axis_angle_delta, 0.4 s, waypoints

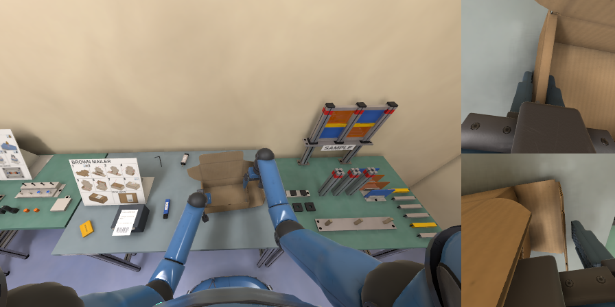R 564 -152 83, -1 10 -99, 8 -99 -10, 94. L 532 118 23, 51 2 -86, 7 -100 2, 20. Base. Camera 102 -5 870, 66 -3 -75, -5 -100 0

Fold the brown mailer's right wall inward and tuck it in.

right position: 0.6 0.7 -6.0; rotation: 0.99 0.09 0.14 3.6
left position: 0.3 0.2 -1.6; rotation: 0.19 -0.95 0.26 1.5
base: 0.0 0.0 0.0
